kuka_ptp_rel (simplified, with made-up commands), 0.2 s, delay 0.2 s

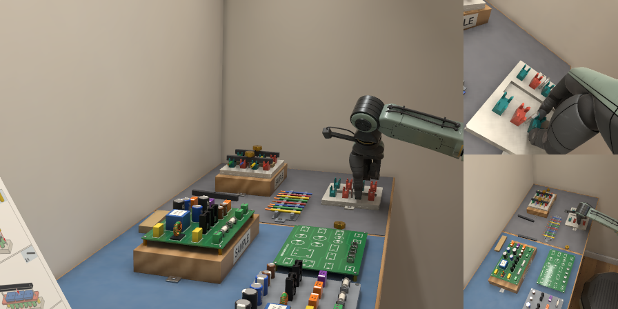R joints 3 -3 105 -39 -98 81, 456 -148 886, 1 -3 -100, -1 -100 3, 6, tips 19 39 148, 22 76 149, 8 54 76, -13 51 67. Torso joints 769. Base. Camera 300 1483 1320, 29 -93 -21, -95 -31 2

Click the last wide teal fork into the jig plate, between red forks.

PTP_REL {A1 0.01, A2 -0.05, A3 0.28, A4 -0.02, A5 -0.16, A6 -0.15}
GRIP(6.0)
SET_thumb({thumb_x -4.1, thumb_y -34.6, thumb_z 13.9})
SET_index({index_x -5.3, index_y 34.9, index_z 15.1})
